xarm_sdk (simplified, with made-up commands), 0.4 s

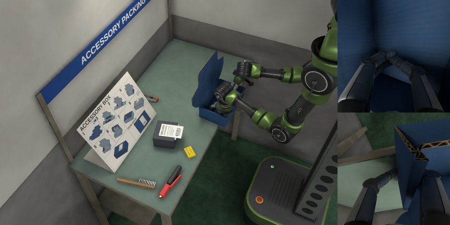R 496 -144 847, 30 6 -95, 6 99 8, 5, tips 0 3 142, 12 24 146, -12 25 147. L 519 50 835, 49 -24 -84, -84 13 -53, 0, tips 0 -1 143, 12 -5 148, -12 -8 145. Base. Camera 114 1199 2259, 34 -55 -76, -88 -47 -5
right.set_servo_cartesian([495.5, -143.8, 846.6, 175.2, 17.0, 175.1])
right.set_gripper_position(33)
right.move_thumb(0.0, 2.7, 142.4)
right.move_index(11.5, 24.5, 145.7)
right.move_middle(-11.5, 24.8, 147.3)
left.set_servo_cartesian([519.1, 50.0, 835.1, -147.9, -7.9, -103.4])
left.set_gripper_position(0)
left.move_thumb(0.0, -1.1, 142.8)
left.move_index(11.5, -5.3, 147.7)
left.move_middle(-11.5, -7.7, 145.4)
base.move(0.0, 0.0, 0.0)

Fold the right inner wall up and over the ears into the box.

right.set_servo_cartesian([496.9, -131.1, 894.4, 173.4, 17.3, 174.9])
right.set_gripper_position(90)
right.move_thumb(0.0, -1.1, 141.6)
right.move_index(11.5, 29.6, 145.7)
right.move_middle(-11.5, 30.0, 147.2)
left.set_servo_cartesian([518.1, 49.8, 824.6, -148.9, -8.1, -103.6])
left.move_thumb(0.0, -0.5, 143.4)
left.move_index(11.5, 1.7, 145.0)
left.move_middle(-11.5, -2.4, 144.7)
base.move(0.0, -0.1, 0.0)
